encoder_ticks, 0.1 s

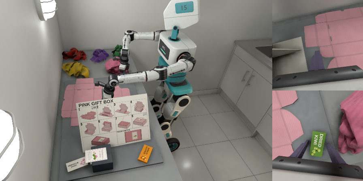R joints 88 19 -92 92 85 -88 102, 470 -50 907, 4 -2 -100, -49 -87 0, 79. L joints 99 28 -114 38 110 -62 0, 728 342 966, 39 -5 -92, -13 -99 0, 0. Torso joints 366. Base. Camera 807 1329 1932, -25 -74 -63, -96 28 6
3048,2267,1002,3091,3017,1049,3206,79,3173,2372,755,2482,3302,1347,2045,0,366,0,0,2048

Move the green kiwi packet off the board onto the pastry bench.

3048,2267,1002,3091,3017,1048,3206,76,3173,2372,755,2482,3302,1347,2045,0,366,0,0,2048
